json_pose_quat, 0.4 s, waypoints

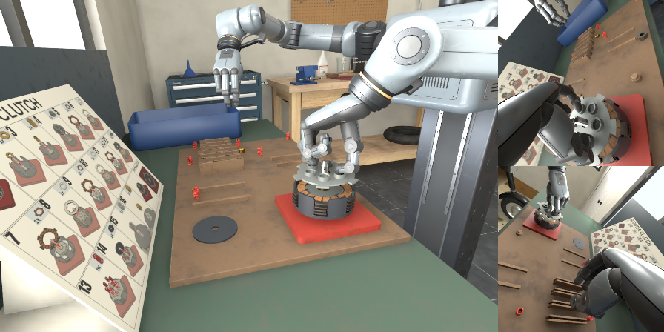R 583 -192 185, 0 0 -100, 53 85 0, 18, tips 17 30 123, 25 64 125, 6 65 125, -13 40 66. L 557 170 106, 17 9 -98, -46 89 0, 23, tips 17 -19 108, 26 -73 109, 6 -45 64, -14 -43 56. Base. Camera 849 541 310, -35 -86 -38, -92 40 -6
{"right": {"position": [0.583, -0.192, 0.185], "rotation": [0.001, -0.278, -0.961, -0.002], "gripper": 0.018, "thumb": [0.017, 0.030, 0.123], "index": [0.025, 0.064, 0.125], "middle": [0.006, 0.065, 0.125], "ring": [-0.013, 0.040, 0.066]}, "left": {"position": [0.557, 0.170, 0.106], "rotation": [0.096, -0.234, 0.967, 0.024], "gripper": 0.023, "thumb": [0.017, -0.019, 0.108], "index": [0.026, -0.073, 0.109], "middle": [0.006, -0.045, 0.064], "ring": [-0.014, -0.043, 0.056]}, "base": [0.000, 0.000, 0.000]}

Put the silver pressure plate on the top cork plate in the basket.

{"right": {"position": [0.584, -0.192, 0.185], "rotation": [-0.001, -0.272, -0.962, -0.002], "gripper": 0.020, "thumb": [0.017, 0.028, 0.123], "index": [0.025, 0.065, 0.124], "middle": [0.006, 0.065, 0.124], "ring": [-0.013, 0.040, 0.067]}, "left": {"position": [0.557, 0.170, 0.096], "rotation": [0.043, -0.238, 0.970, 0.021], "gripper": 0.009, "thumb": [0.019, -0.032, 0.105], "index": [0.025, -0.062, 0.105], "middle": [0.006, -0.044, 0.064], "ring": [-0.013, -0.042, 0.057]}, "base": [0.000, 0.000, -0.001]}
